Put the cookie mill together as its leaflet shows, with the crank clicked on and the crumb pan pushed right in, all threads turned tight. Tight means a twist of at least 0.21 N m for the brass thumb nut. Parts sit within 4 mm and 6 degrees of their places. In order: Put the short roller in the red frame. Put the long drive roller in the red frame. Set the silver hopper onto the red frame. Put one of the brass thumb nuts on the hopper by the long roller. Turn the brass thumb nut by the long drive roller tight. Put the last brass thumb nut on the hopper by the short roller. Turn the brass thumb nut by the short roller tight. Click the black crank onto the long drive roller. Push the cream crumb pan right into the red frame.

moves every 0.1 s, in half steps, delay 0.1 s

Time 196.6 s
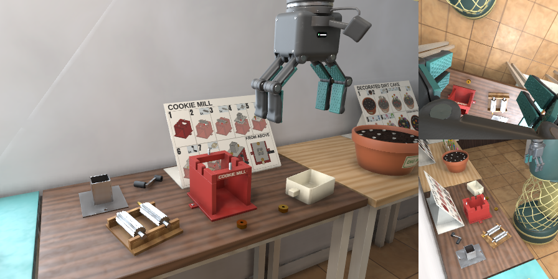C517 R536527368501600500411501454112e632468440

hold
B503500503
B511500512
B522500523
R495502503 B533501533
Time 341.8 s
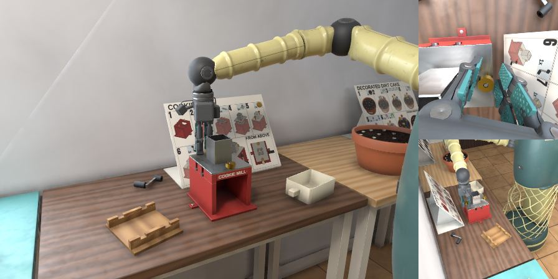C517 R496578479501600500485500599027e609496512

R500498497500500500500
R500498500500516500500
R499498504500544500500
R501498508500572500500e503490497
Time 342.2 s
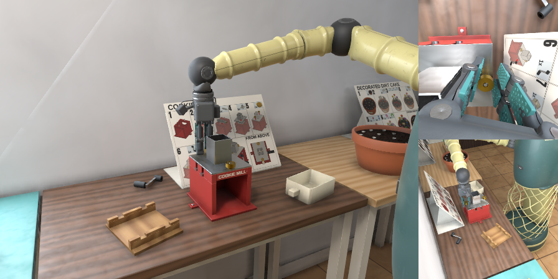C517 R496578479501600500489500599026e609495512

R502498510500594500500
R504498511500604500500
R508498509500604500500
R509498508500602500500
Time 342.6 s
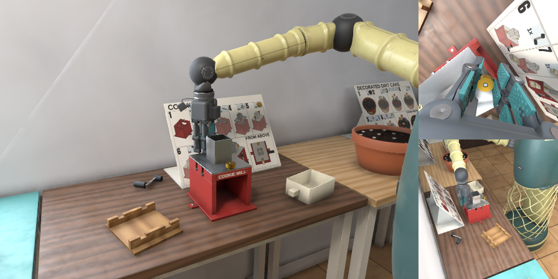C517 R497578482501600500553500585026e610492510

R510498506500600500500
R511498502500600500500e507474492
R513498501500600500500
R513498498498600499500
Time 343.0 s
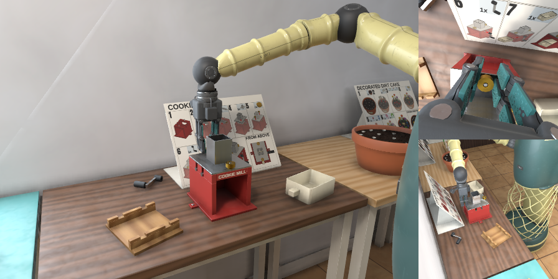C517 R499578483500600500597500523026e612485509

R512498495498600499500
R511498494500596497500
R508498494500576497500
R505498494500552500500
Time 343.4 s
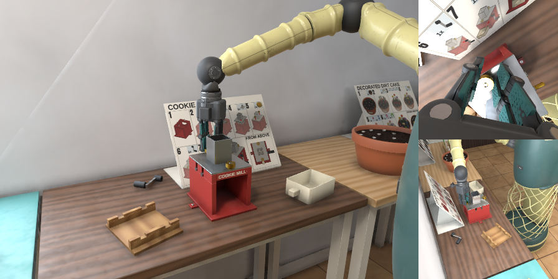C517 R502578483500600500586500449026e612477505

R503498497500528500500
R501498498
hold
hold
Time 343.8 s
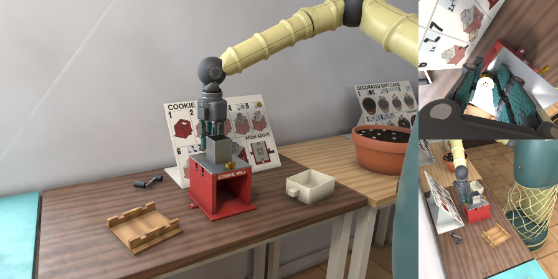C517 R503578482500600500572500431027e612474503

R501498498500502500510
R501498498500502500506
hold
hold
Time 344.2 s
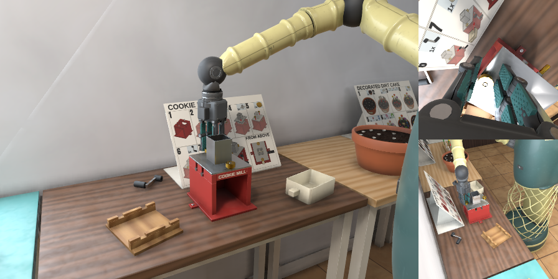C517 R503578482500600500572500431033e612474503

hold
hold
R494480500500496500500
R487462502500486500500
R465464504500468500500e483512498
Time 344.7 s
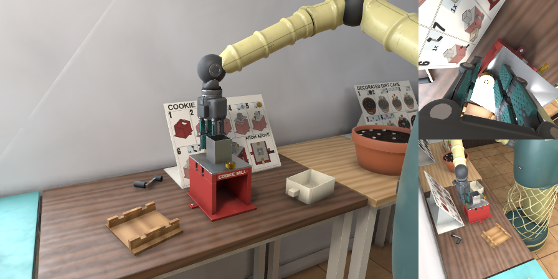C517 R502575482500600500574500432033e612473503

R441478504500450500500e459530498
R425494506500440500500
R421502508502438501509
R422508507502440501500
